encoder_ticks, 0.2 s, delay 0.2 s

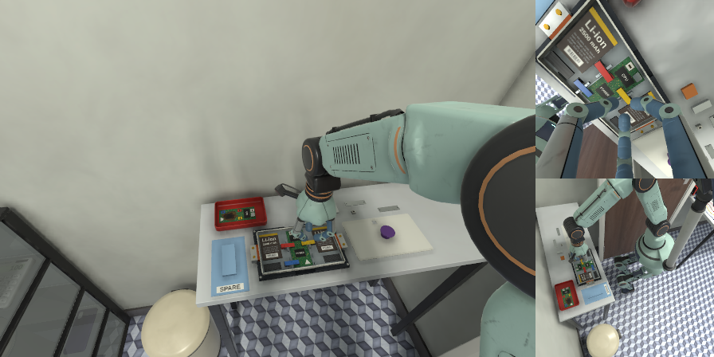R joints -17 16 102 -4 52 72, 441 137 856, -1 0 -100, 60 -80 -1, 20, tips 0 -18 146, 15 9 146, -15 9 146. Torso joints 134. Base. Camera 69 217 1389, 73 6 -68, 8 -100 0
1853,2231,3204,2001,2636,2873,20,0,-18,146,15,9,146,-15,9,146,134,0,0,2048

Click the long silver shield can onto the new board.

1937,2309,3057,2020,2698,2316,22,0,-19,146,16,10,146,-17,9,146,134,0,0,2048
